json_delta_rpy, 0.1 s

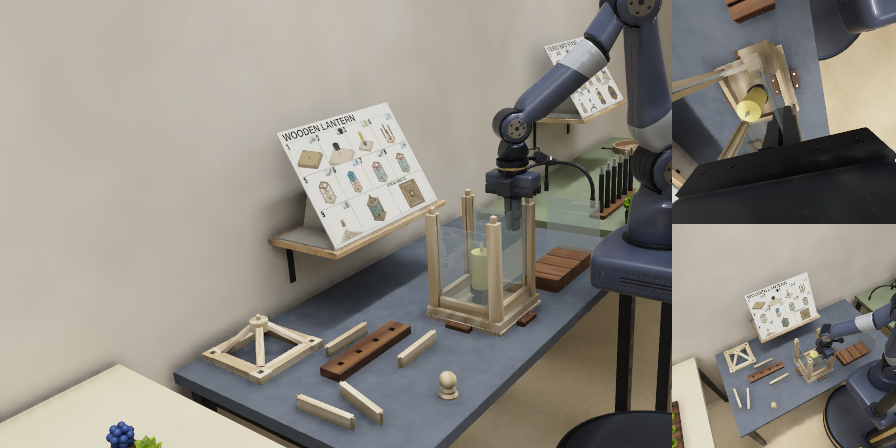R 304 238 949, 0 0 -100, -100 1 0, 3. Base. Camera -384 1561 1462, 65 -70 -31, -75 -65 -9

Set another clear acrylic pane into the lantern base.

{"arm": {"position": {"x": -0.1, "y": 0.1, "z": -8.6}, "grip": 0.00}}
